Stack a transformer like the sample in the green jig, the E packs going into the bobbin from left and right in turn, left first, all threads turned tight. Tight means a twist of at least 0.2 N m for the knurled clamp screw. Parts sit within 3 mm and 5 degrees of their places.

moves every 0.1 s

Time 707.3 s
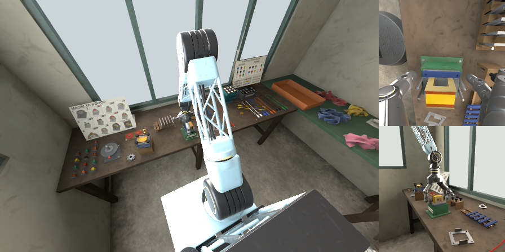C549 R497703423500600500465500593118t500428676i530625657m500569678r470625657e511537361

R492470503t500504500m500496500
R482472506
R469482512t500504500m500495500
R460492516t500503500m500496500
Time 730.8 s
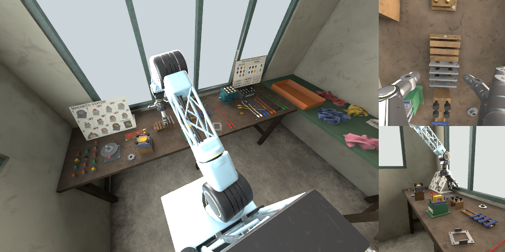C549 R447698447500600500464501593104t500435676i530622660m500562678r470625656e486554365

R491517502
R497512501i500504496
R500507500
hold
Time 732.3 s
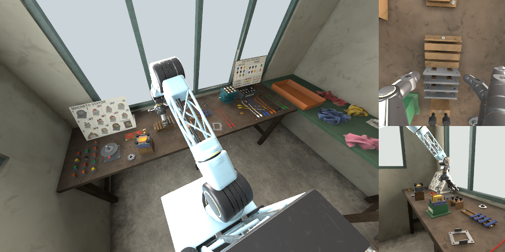C549 R445707448500600500464500593104t500435676i530619662m500562678r470625657e483562370

R500511500i500503497
R500507500t500502500i500506495m500498500
R500503500t500505500m500495500
Rt500508500m500492500
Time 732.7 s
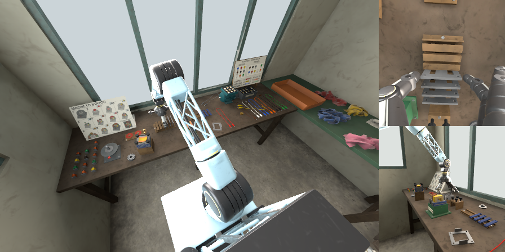C549 R445712448500600500464500593101t500437676i530621660m500561678r470625657e483564371

Rt500501500m500499500
Rt500503500i500500499m500494500r500498502
Rt500507500i500496503m500487500r500493506
R500500500t500514500i500492506m500479499
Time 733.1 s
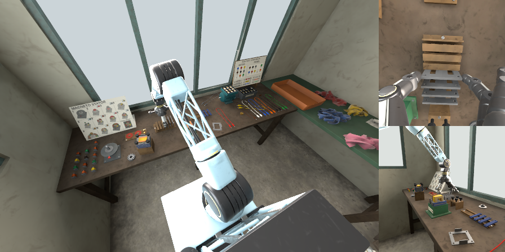C549 R445711448500600500464500593093t500440676i530622659m500556678r470623658e483564371

Ri500492506r500492506
Rt500516499i500492506m500478497r500492506
Rt500516499i500492506r500492506
R500498500i500492505r500492505
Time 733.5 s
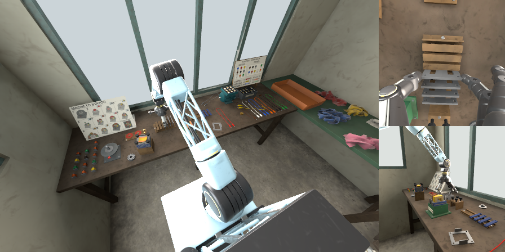C549 R445712448500600500464500593090t500441676i530613666m500555678r470613666e483564371

R500494500i500492505m500478498r500492505
R500485500i500492505r500492505
R501475500i500492505r500492505
R502465499i500492504r500492505
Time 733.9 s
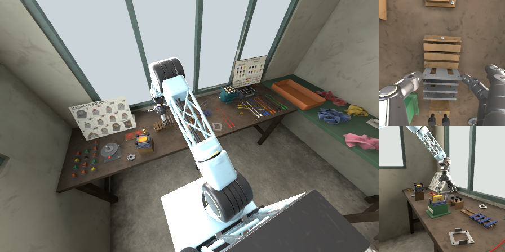C549 R445706448500600500464500593090t500441676i530604672m500555678r470604672e484561369

R505458499i500492504r500494503
R514459496
R525465493i500496502
R538474491r500498501
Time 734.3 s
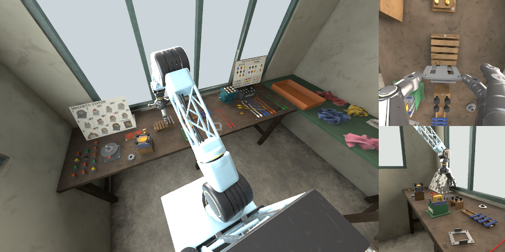C549 R451690446499600501464499593090t500442676i530596676m500555678r470598675e489549363

R547480489
R552484487
R553484486
R553484486
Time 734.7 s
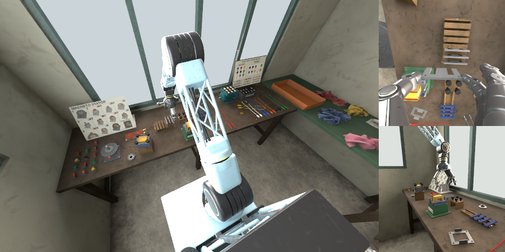C549 R472683441499600501464499593090t500442676i530595676m500555678r470596676e501538358

R553485486499500499500
R553488486
R553491487
R553495487
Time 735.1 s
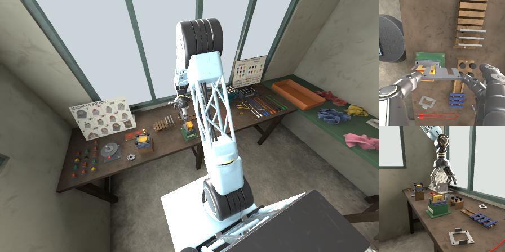C549 R491678436500600501463499593090t500442676i530595676m500555678r470596676e513529353

R551498487
R544504489
R535510491
R521518494
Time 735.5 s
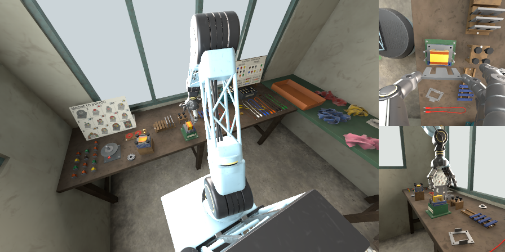C549 R511679431500600500463500593090t500442676i530595676m500555678r470596676e522526351

R510522497
R503520498
R500513499
R500505500
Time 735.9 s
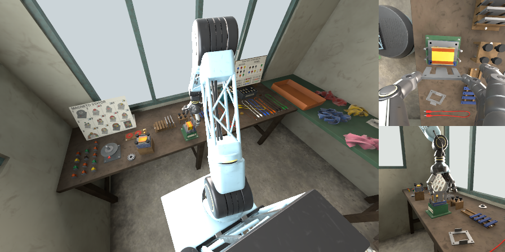C549 R515688429500600500464500593090t500442676i530595676m500555678r470596676e522529355

hold
hold
hold
hold
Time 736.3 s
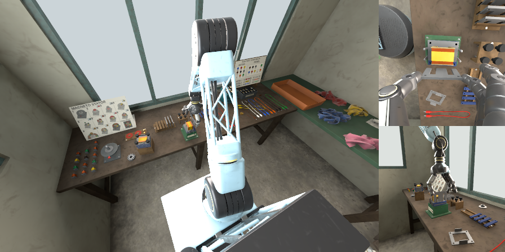C549 R515688430500600500464500593090t500442676i530595676m500555678r470596676e522530356

R497501499
R494503498
R492505497
R492506498
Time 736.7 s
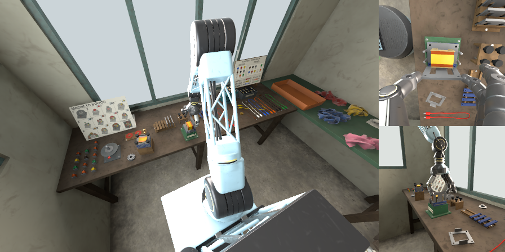C549 R513689429500600500464500593090t500442676i530595676m500555678r470596676e521530356

R495506499
R499505500
R504502501
R507501502
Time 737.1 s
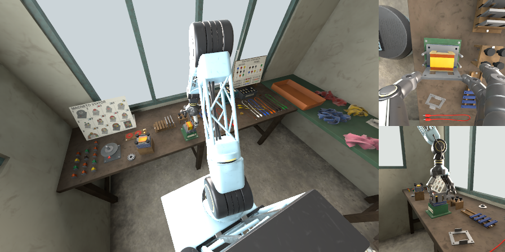C549 R513691429500600500464500593090t500442676i530595676m500555678r470596676e521531357

R508501503
R508502503
R508502503
R508503504
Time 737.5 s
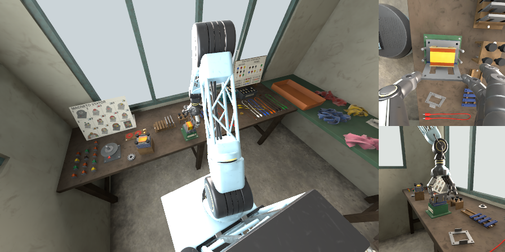C549 R516692430500600500464500593090t500442676i530595676m500555678r470596676e523532358

R509505504
R511506504
R512508504
R512510504
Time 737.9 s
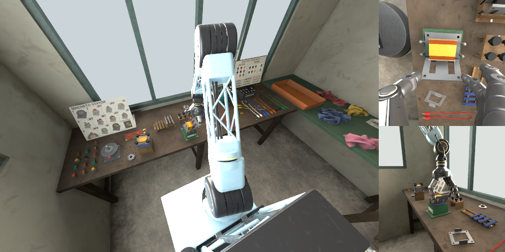C549 R520694432500600500464500593090t500442676i530595676m500555678r470596676e525534361

R510511504e501508509
R508512503e500508509
R507513502e501509509
R506513502
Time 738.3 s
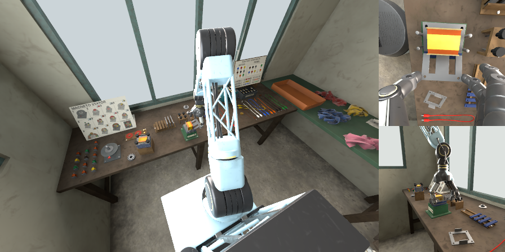C549 R524699433500600500464500593090t500442676i530595676m500555678r470596676e526537365

R504511502
R502507501
R501503500
hold
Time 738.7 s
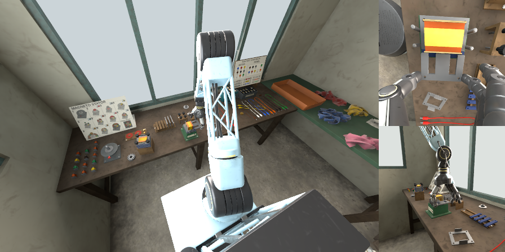C549 R525703434500600500464500593090t500442676i530595676m500555678r470596676e526539367

hold
hold
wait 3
R500501500
R499502500501499500500
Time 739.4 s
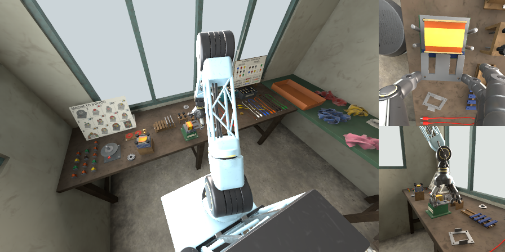C549 R525703434500600500463500593090t500442676i530595676m500555678r470596676e526539367

R498503499
R496502498501499501500
R493501497
R492499496
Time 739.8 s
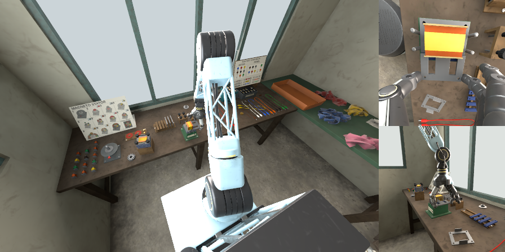C549 R524704433499600502462498593090t500442676i530595676m500555678r470596676e526539367

R489498495
R487497494
R486498494
R485498494
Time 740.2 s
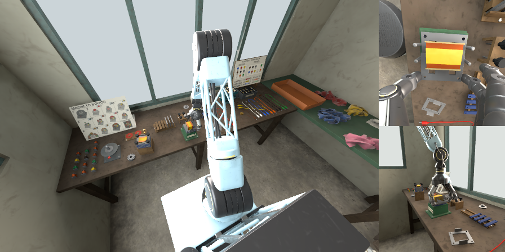C549 R518704431499600502462498593090t500442676i530595676m500555678r470596676e523538365

R486499494
R487499495
R490500496
R494500498
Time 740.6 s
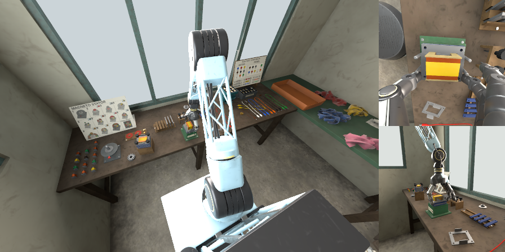C549 R513703429499600502462498593090t500442676i530595676m500555678r470596676e520538364

R498500499
hold
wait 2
R500501499
R499503499t500511500m500483499
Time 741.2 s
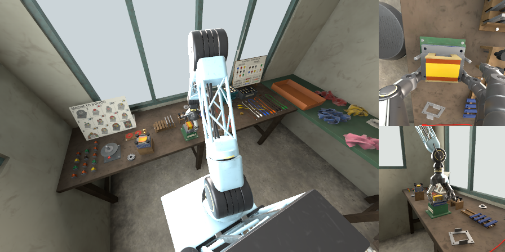C549 R512704429499600502462498593090t500442676i530595676m500555678r470596676e520538364

R499503499t500504500m500494500
Rt500499500m500501500
hold
R500500500t500499500
Rt500499500m500501500
Rt500497501m500502500
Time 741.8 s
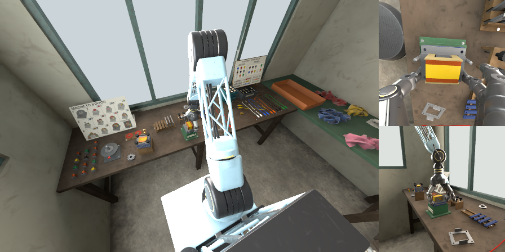C549 R512704429499600502462498593095t500440676i530595676m500557678r470596676e519538364

Rt500489501i500510495m500508500r500509495
R500499500t500485501i500517491m500511500r500517490
R500497500t500488500i500517490m500510500r500517490
R500493500i500516489r500516489
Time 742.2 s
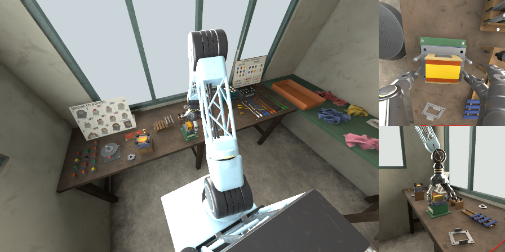C549 R512704429499600502462498593117t500428677i530609669m500567678r470610669e519538364

R501484500t500497499i500514489r500513490
R501477503t500497499i500512491m500499500r500511491
R500474511t500502499m500496500
R500478520t500506500
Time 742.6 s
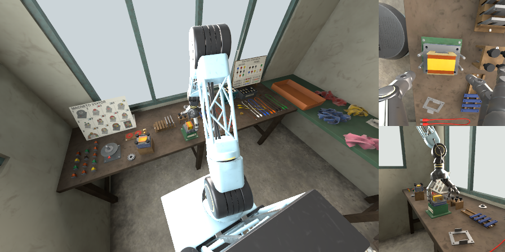C549 R512697430499600502462498593122t500424676i530623658m500569678r470622659e520534360

R500488535t500507500m500496500
R500497546499501499500m500496500
R499505554t500503500
R499508555t500503500m500498500
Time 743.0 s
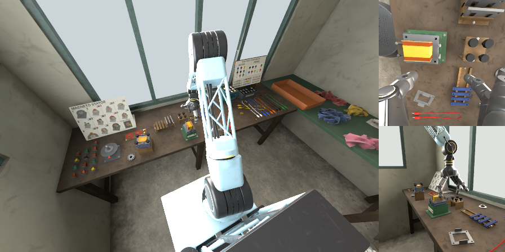C549 R512693448500600500463500593110t500430676i530625657m500563678r470624657e520541367

R505510552500500500500t500503500
R511511548t500504500
R520515542t500501500m500496500
R528518536t500505500i500497502m500490500r500496503
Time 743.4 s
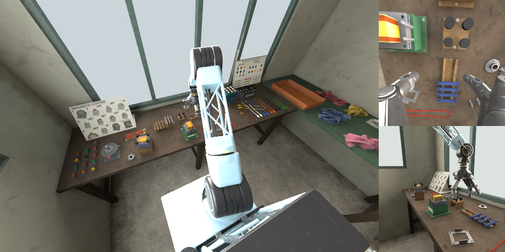C549 R515697466500600499463501593107t500433676i530625657m500563678r470624657e522555379

R534522532t500502500i500500499m500501500r500501500
R535525529i500501499m500503500
R529528522
R522528515
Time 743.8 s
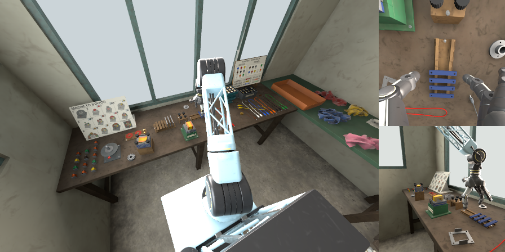C549 R530708480500600499463501593104t500435676i530625656m500562678r470624657e530569388

R513522508
R506514503
R502506501
R501502500
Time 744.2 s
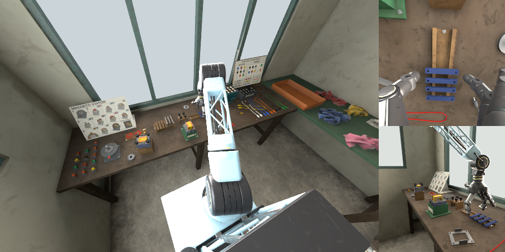C549 R534715483500600500463500593104t500435676i530625657m500562678r470624657e532575391

hold
hold
hold
R500503500
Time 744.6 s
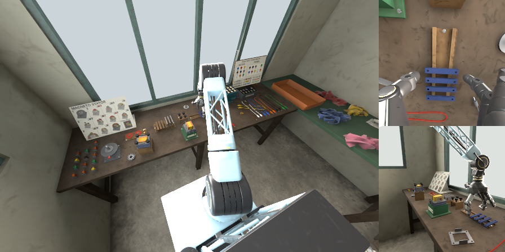C549 R534715483500600500463500593104t500435676i530625657m500562678r470624657e532575391

R500507500
R500513501
R500516501500501500500
R500515500
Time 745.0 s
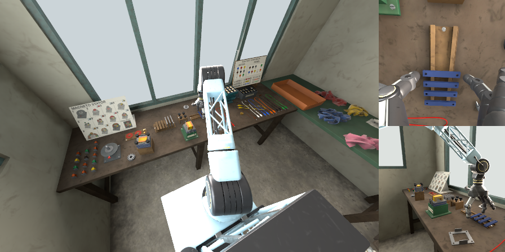C549 R534721483500600500464500593104t500435676i530625657m500562678r470624657e532578392

R500510501t500502500m500499500
R499504501t500505500m500495500
Rt500505500
Rt500504500m500495500
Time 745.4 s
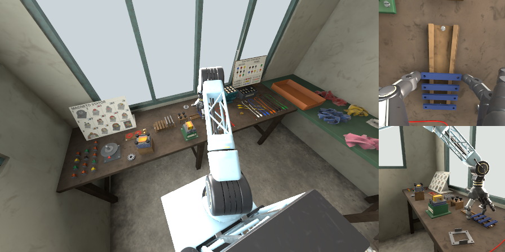C549 R534723483500600500464500593097t500438676i530625657m500558678r470624657e532580393

Rt500503500m500495500
Rm500495500
Rt500499500m500499500
Rt500503500i500497502m500494500r500498502
Rt500507500i500493506m500488499r500493506
Rt500510500i500493506m500484499
